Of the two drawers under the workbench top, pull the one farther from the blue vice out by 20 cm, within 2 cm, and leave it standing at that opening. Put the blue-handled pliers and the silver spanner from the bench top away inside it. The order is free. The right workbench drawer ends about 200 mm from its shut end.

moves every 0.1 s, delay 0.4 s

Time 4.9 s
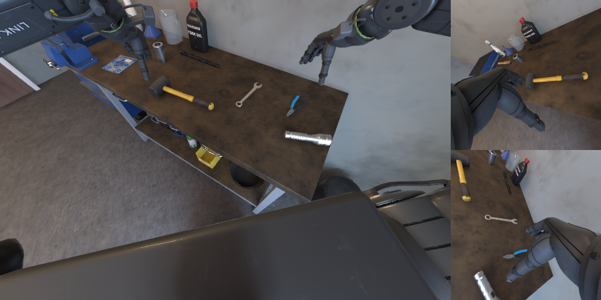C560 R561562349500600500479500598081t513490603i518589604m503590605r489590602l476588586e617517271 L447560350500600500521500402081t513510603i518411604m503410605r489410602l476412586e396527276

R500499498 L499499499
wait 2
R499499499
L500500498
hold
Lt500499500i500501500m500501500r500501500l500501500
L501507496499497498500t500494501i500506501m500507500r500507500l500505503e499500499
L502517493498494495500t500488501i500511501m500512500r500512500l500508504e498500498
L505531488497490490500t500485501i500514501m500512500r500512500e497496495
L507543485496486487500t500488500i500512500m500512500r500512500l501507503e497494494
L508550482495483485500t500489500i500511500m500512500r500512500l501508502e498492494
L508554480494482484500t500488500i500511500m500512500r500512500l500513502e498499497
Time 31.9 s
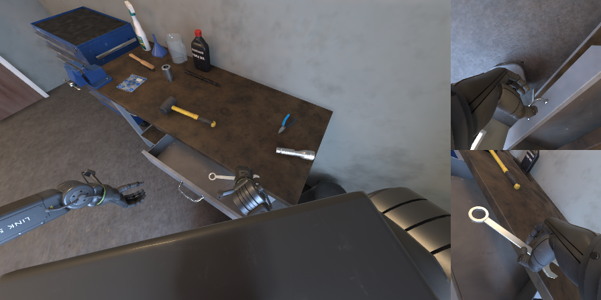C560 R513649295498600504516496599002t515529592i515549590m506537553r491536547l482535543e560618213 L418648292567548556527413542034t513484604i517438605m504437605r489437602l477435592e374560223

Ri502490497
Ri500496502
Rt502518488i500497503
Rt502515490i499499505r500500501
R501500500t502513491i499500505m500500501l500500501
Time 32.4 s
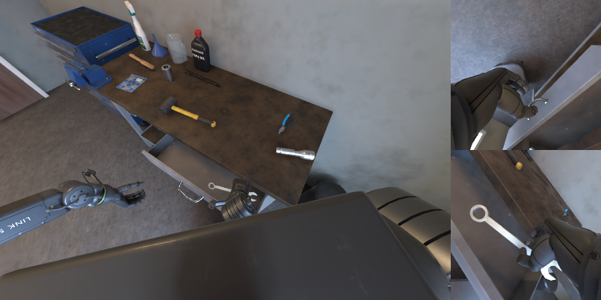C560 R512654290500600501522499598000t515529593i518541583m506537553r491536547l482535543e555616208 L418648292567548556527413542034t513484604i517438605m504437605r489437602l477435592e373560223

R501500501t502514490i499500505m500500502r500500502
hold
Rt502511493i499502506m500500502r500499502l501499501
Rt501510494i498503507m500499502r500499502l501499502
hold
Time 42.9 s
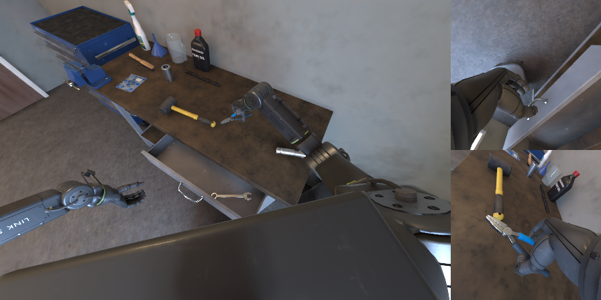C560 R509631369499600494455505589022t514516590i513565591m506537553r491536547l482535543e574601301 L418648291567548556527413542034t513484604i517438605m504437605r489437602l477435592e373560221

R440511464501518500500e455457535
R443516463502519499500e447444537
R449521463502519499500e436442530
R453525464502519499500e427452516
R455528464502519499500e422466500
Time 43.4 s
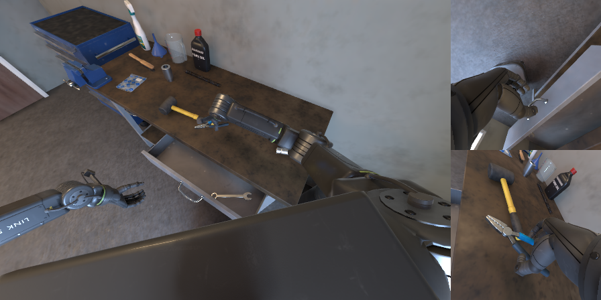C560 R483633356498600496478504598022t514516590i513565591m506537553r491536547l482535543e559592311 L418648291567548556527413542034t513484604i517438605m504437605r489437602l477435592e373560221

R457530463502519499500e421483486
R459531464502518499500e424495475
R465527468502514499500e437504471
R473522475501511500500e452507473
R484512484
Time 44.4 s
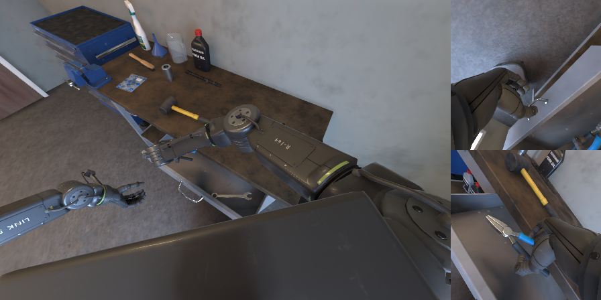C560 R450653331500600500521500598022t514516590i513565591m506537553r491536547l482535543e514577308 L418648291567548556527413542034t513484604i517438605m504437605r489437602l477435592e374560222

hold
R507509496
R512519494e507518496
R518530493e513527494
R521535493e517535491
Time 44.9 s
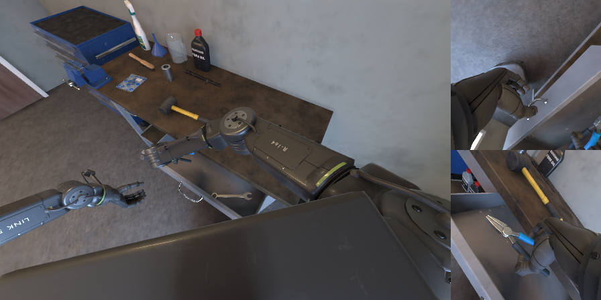C560 R449654331500600500522500598022t514516590i513565591m506537553r491536547l482535543e513577307 L418648291567548556527413542034t513484604i517438605m504437605r489437602l477435592e374560222

R523538493e519538488
R524540491e520539485
R524540491e519538482
R524540491e518537479
R524539495e517534478
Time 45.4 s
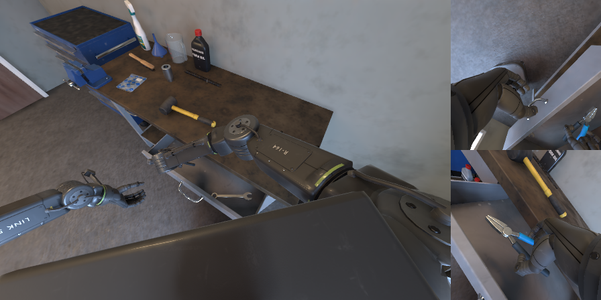C560 R454663329500600500522500598022t514516590i513565591m506537553r491536547l482535543e518587305 L418648291567548556527413542034t513484604i517438605m504437605r489437602l477435592e374560222

R524537498e516531478
R523533505e512525481
R520528511e508519483
R516523514e502514485
R512519513e498510487
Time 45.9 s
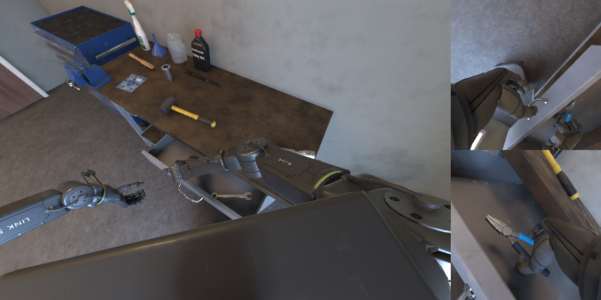C560 R464682326500600500522500598022t514516590i513565591m506537553r491536547l482535543e526602297 L418648291567548556527413542034t513484604i517438605m504437605r489437602l477435592e374560222

R508516509
R505512504
R503507501
R502503500
hold
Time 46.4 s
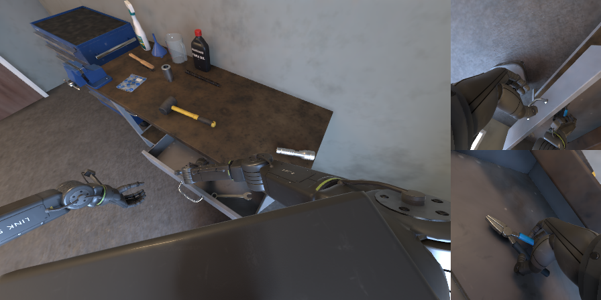C560 R470691331500600500522500598022t514516590i513565591m506537553r491536547l482535543e527608291 L418648291567548556527413542034t513484604i517438605m504437605r489437602l477435592e374560222

hold
hold
hold
hold
hold
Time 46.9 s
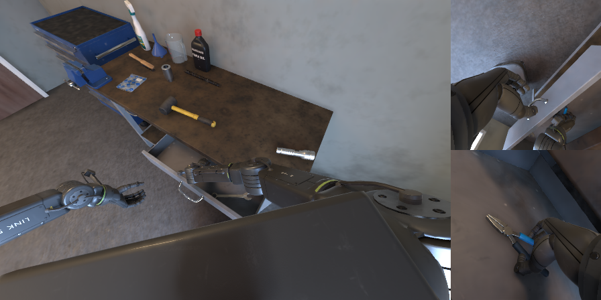C560 R470694332500600500522500598022t514516590i513565591m506537553r491536547l482535543e526608290 L418648291567548556527413542034t513484604i517438605m504437605r489437602l477435592e374560222

R501500500
hold
hold
hold
hold
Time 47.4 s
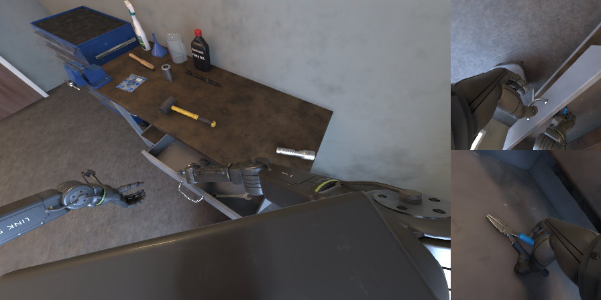C560 R470694332500600500522500598022t514516590i513565591m506537553r491536547l482535543e526608290 L418648291567548556527413542034t513484604i517438605m504437605r489437602l477435592e374560222

Rt502512497i502487496
Rt501504499i501495499
Rt500499500i500501500
hold
Rt499498500i500502500
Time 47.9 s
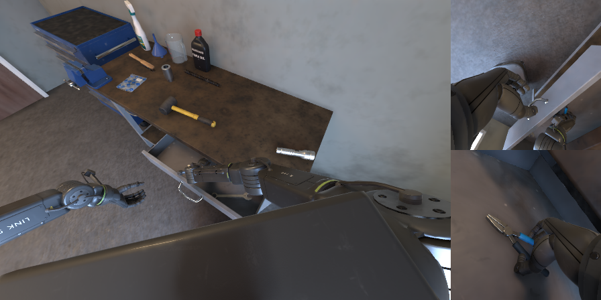C560 R470694332500600500522500598022t514516590i513565591m506537553r491536547l482535543e526608290 L418648291567548556527413542034t513484604i517438605m504437605r489437602l477435592e374560222

Rt499498500i500502500
Rt498498500
Rt498498500
Rt500499500i499500500
Rt501499500m500499503r500499502l500499501
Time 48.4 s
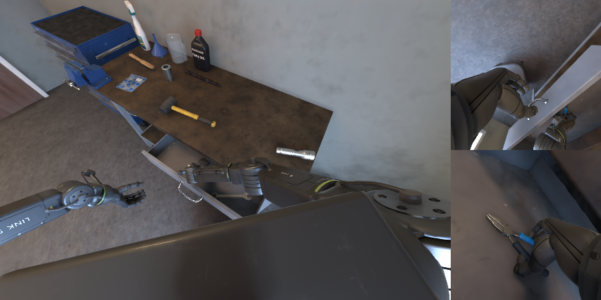C560 R470694332500600500522500598026t513514590i513567591m506537553r491536547l482535543e526608290 L418648291567548556527413542034t513484604i517438605m504437605r489437602l477435592e374560222

R501498499t501499500m500499506r501497503l500498504
R500492497m500499506r500499505l500499503
R497483494t500499500m500500505r500500503l501499504
R491474487m500500504r500499503l501499503
R484468481r500499503
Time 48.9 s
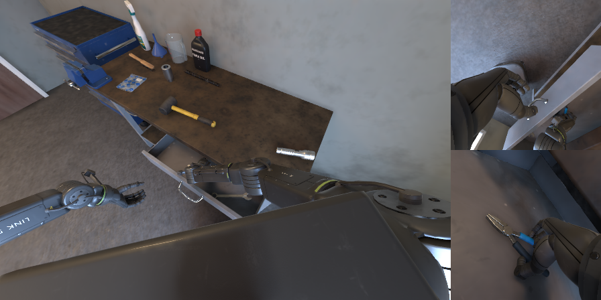C560 R470694332500600500522500598028t513512590i513568591m506537554r491535548l482535544e526608290 L418648291567548556527413542034t513484604i517438605m504437605r489437602l477435592e374560222

R477462482r500500502
R471457487l500500501e482474521
R471453496r500501501l500500501e472454533
R474452504e468443537
R478451510r500500501e470442531
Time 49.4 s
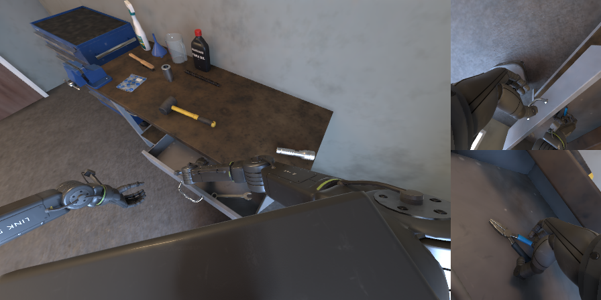C560 R466684327500600500522500598029t513511590i513568591m506536562r492533554l482533549e528607292 L418648291567548556527413542034t513484604i517438605m504437605r489437602l477435592e374560222

R479450512e473446523
R480448512e475449518
R481446511e478448515
R487442508e484443516
R493439505e487438515
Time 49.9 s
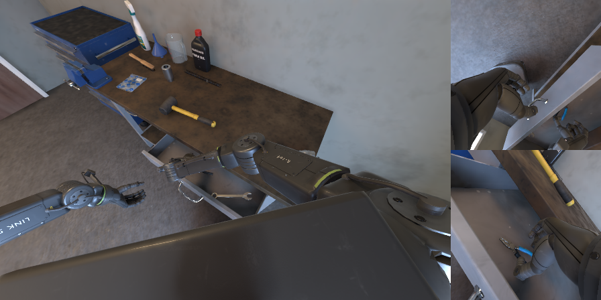C560 R455666328500600501522499598029t513511590i513568591m506536562r492534555l482533550e518588304 L418648291567548556527413542034t513484604i517438605m504437605r489437602l477435592e374560222

R498445501e492444512
R501456500e496455508
R502473499e496472503
Re498487501
hold
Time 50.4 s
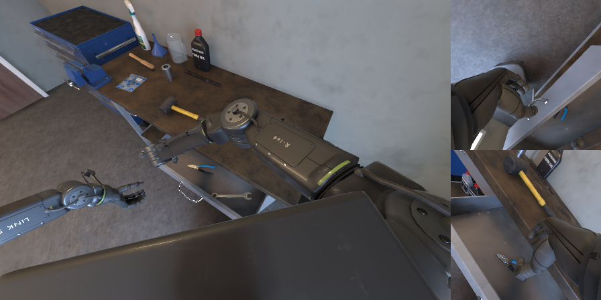C560 R449645331500600501522500598029t513511590i513568591m506536562r492534555l482533550e513565311 L418648291567548556527413542034t513484604i517438605m504437605r489437602l477435592e374560222

hold
hold
hold
hold
hold
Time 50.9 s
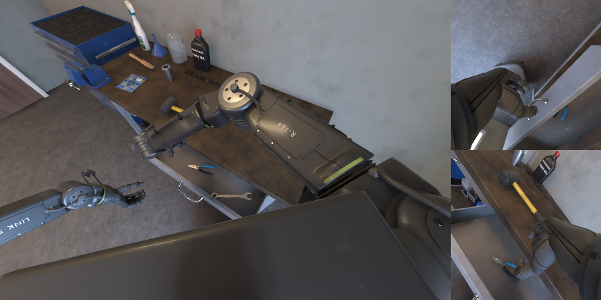C560 R449636331500600500522500598029t513511590i513568591m506536562r492534555l482533550e512558312 L418648291567548556527413542034t513484604i517438605m504437605r489437602l477435592e374560222

hold
hold
hold
hold
hold
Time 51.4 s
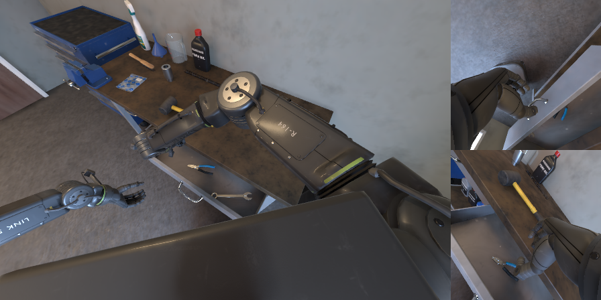C560 R449636331500600500522500598029t513511590i513568591m506536562r492534555l482533550e512558312 L418648291567548556527413542034t513484604i517438605m504437605r489437602l477435592e374560222

hold
hold
hold
hold
hold
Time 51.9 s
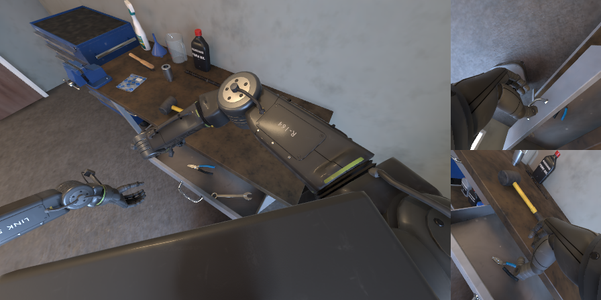C560 R449636331500600500522500598029t513511590i513568591m506536562r492534555l482533550e512558312 L418648291567548556527413542034t513484604i517438605m504437605r489437602l477435592e374560222

hold
hold
hold
hold
hold
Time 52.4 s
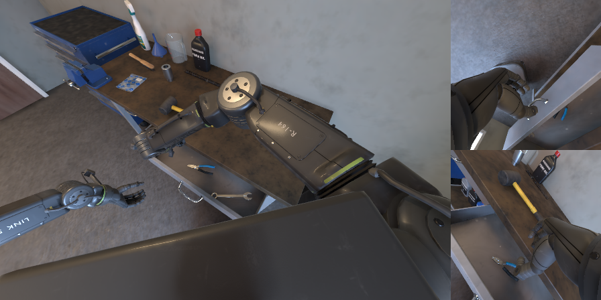C560 R449636331500600500522500598029t513511590i513568591m506536562r492534555l482533550e512558312 L418648291567548556527413542034t513484604i517438605m504437605r489437602l477435592e374560222

done
